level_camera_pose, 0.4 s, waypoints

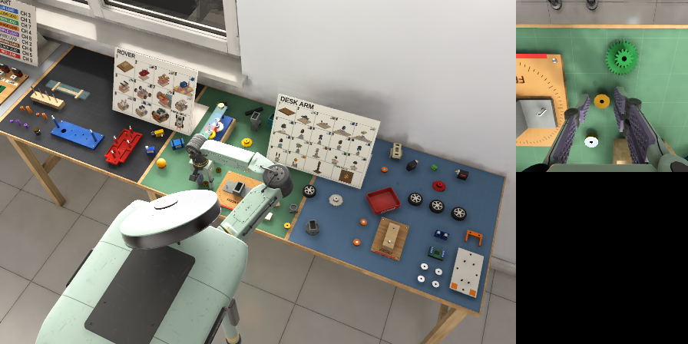R -273 1648 1111, 0 100 0, -91 0 41, 40. Base. Camera 1669, -3 82 57, 100 3 0
R432912528500600500409500541040 B500500500

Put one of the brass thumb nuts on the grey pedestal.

R432912528500600500409500541013
